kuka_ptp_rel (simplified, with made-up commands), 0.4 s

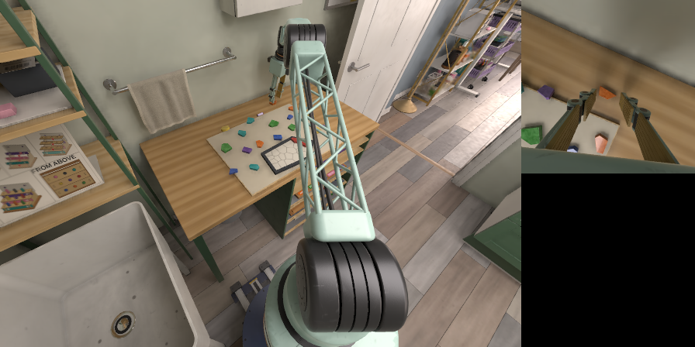R joints 37 75 36 7 64 -53, 955 -641 53, 14 3 -99, 24 -97 0, 61. Torso joints 161. Base. Camera 40 164 785, 51 -38 -77, -60 -80 0

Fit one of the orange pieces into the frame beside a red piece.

PTP_REL {A1 -0.12, A2 0.66, A3 -0.01, A4 0.04, A5 -0.71, A6 0.03}
